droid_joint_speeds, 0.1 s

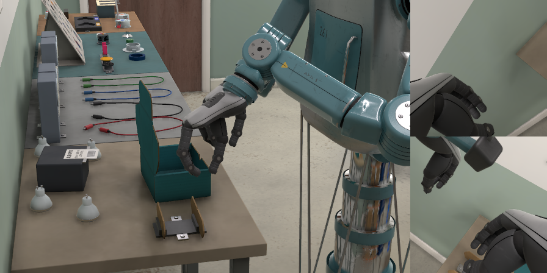R joints 35 -3 -59 109 -7 -97 69, 412 87 220, 8 26 -96, 99 -8 7, 20, tips 15 29 124, 21 64 126, 4 64 125. L joints 43 39 -45 116 17 -93 45, 508 237 237, 9 21 -97, -99 -3 -10, 20, tips 15 -29 124, 21 -65 126, 4 -64 125. Torso joints 393. Base. Camera 869 1273 724, -31 -88 -36, -94 33 0

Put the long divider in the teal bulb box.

[0.01, -0.04, -0.03, -0.02, -0.03, -0.02, 0.01, 0.79, 0.000, 0.000, 0.000, 0.000, 0.000, 0.000, 0.000, 0.000, 0.000, -0.03, 0.05, 0.03, 0.04, 0.02, 0.03, 0.01, 0.78, 0.000, 0.000, 0.000, 0.000, 0.000, 0.000, 0.000, 0.000, 0.000, 0.000, 0.042, -0.147, -0.37]
